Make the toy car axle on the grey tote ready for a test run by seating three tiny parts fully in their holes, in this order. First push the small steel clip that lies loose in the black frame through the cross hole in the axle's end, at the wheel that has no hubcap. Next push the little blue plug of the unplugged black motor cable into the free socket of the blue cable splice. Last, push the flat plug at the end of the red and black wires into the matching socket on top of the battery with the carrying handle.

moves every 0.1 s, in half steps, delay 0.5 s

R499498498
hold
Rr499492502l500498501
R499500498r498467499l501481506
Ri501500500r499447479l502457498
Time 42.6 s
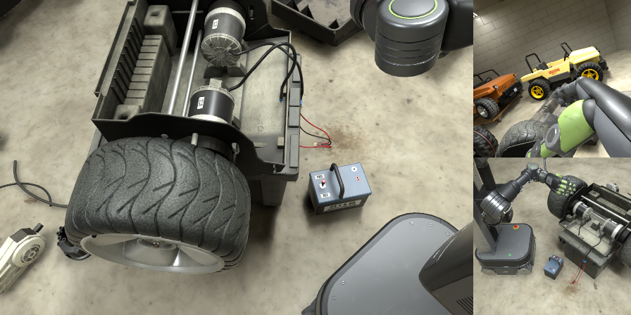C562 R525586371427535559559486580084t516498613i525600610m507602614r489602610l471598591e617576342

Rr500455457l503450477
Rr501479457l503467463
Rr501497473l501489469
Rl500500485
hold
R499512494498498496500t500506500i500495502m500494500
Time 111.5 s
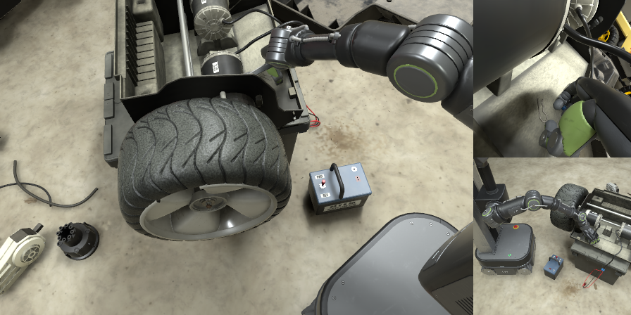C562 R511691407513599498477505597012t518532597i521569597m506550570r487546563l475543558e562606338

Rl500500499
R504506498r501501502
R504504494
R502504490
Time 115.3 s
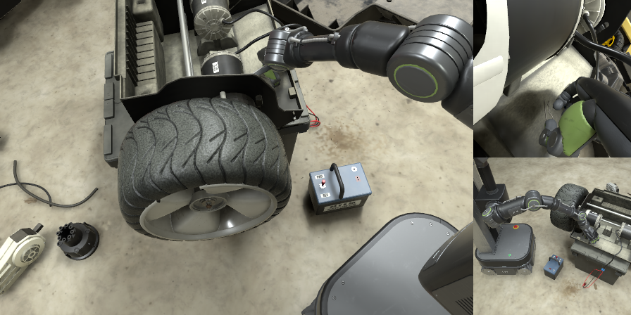C562 R508691406513599497473506596010t519533597i521569597m506550570r488547564l474543558e563606338

R503506505i499502501
hold
hold
hold
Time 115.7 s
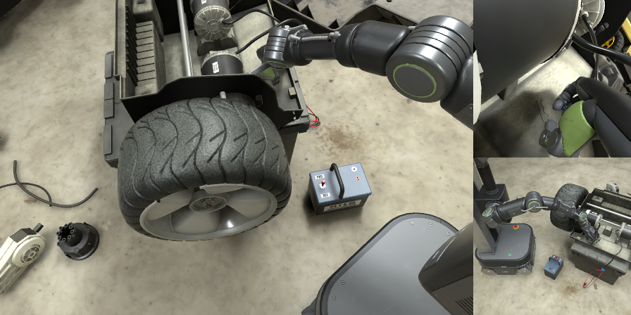C562 R508691408513599497473506596011t518532597i521568598m506550570r488547563l474543558e563608339

hold
Ri499502500r499501500
Rt501500500
R504506496
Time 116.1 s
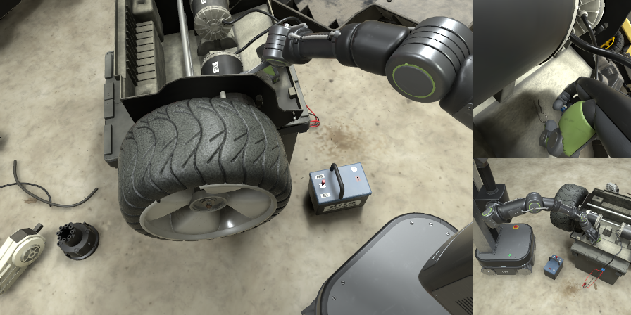C562 R508691409513599497473506596011t518532597i521568598m506550570r488546564l474543558e563608339

R505504493l500501500
R504502489
R503502487499500498500
R498502487i500501500r501500500
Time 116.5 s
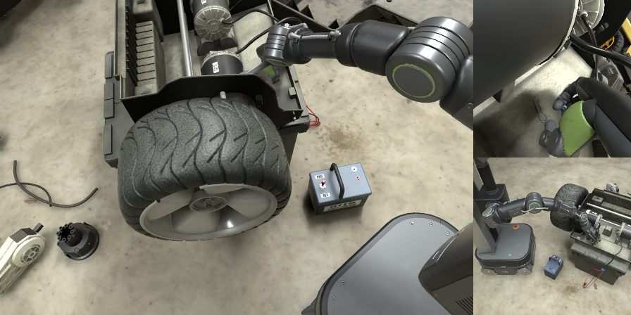C562 R508691409513599497473506596011t518532597i521569598m506550570r488546564l474543558e563608339

R495502489t500502499i501497499r501500499l500500499
R491504491498500501500t500504498i501496499m501500497r500500498l500500498
R491502491496502502500r500500498
R495502494r500500498l501500498
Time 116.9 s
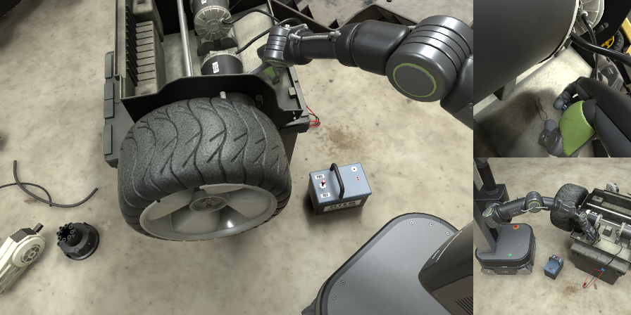C562 R508691407513599497473506596012t519532597i520570597m506550570r487547564l474544558e563607338

Rt499497502i499502501m500500503r500500501l500500502
R499500498r500500502
Rm499500502r500499503
Rt500498501m499500501
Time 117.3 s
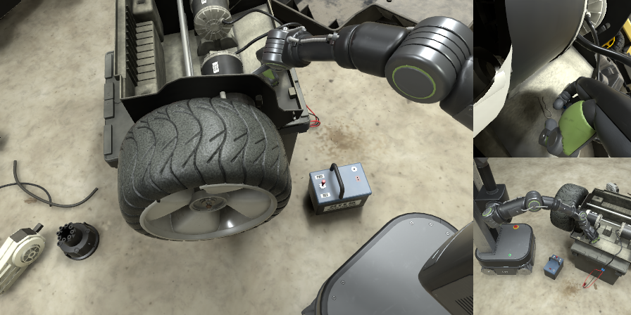C562 R507691406513599497473507596008t519535596i521568596m506550569r488547563l474544557e562607338

hold
Rt500498501
Ri500502501
R502504499r500501500
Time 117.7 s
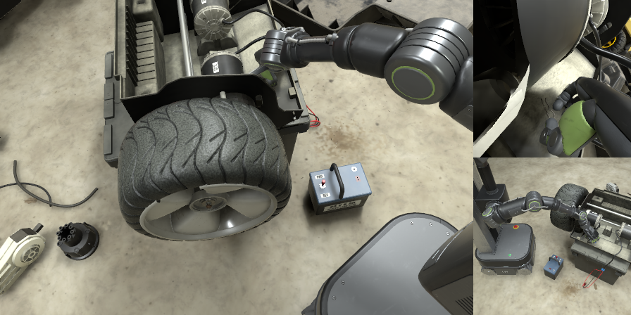C562 R507691405513599496473508596009t518534597i521568597m507550570r488546563l474544558e562607338

hold
Ri499501501
Rr500500499
hold
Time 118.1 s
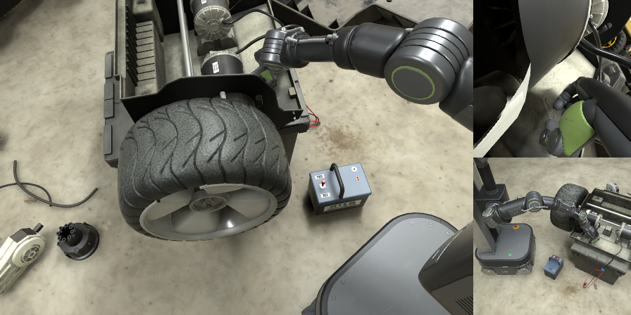C562 R507691405513599496473508596010t518533597i521568597m506550571r488546565l474544558e562607338

R502506499
hold
hold
hold
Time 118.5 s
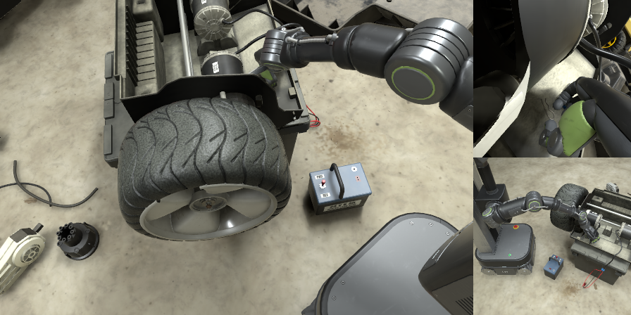C562 R507691405512599496473507596011t518532597i521569597m506550571r488546565l474544558e562607338

hold
hold
R501506497
R498506496
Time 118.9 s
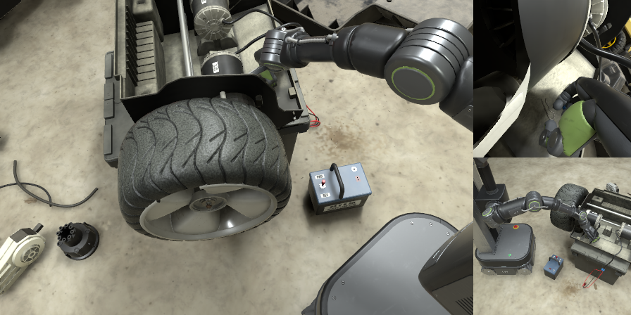C562 R506691405512599496473507596011t518532597i521568597m506550571r488546564l474544558e562608338

hold
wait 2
Rt500502500i500498500
Rt500505500i501495499
R501508497
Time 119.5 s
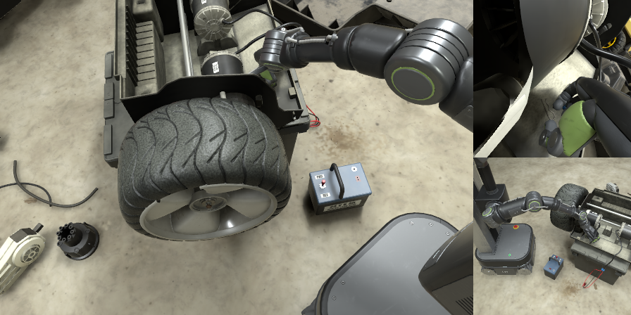C562 R506691405512599496473507596011t518532597i521569597m506550571r488546564l474544558e562608338

Ri501495499
Ri500496500
Ri500496500
R503508501t500501501i500496499
Rt500499500i500498499l500500499
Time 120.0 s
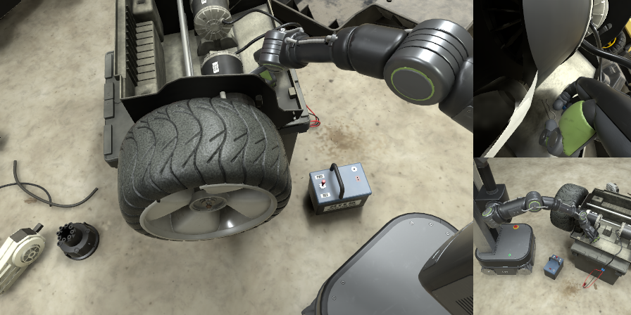C562 R506692405512599496473507596007t518535597i521566597m506550571r488546564l474544558e562608338

R504508498t501502499i501496498m501500498r500500498l500500498
Rm501500497
Rr500500498l501500498
Rm500500497r500500498l501500498
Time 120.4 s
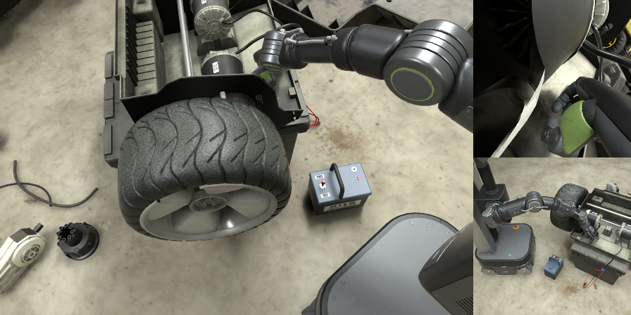C562 R506692405512599496473507596003t518537597i521562597m506550571r488546564l474544558e562608338

hold
Rm500500497r500500498l500500498
hold
Rm500500497r500500498l500500498
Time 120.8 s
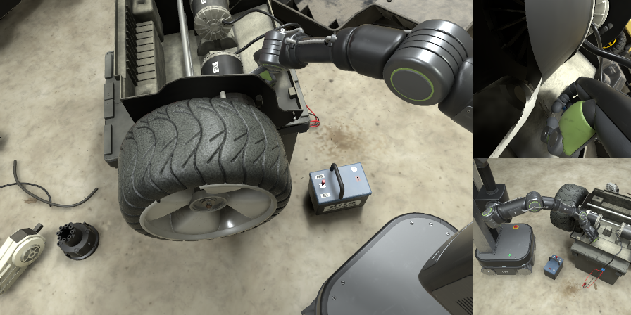C562 R506692405512599496473507596003t519536596i522561596m507550569r488546562l474544557e562608338

hold
R500498500500500500500m500500498r500500498
R499494498
R501492497
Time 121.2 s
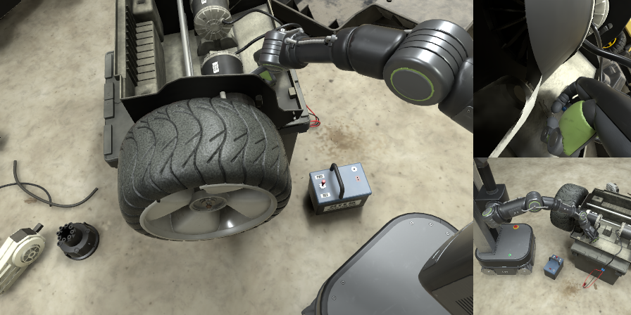C562 R506692405512599496473507596003t519536596i522561596m507550566r488546560l475544554e562608338

hold
Rt500504498i500496498r500501499l500501499
hold
hold
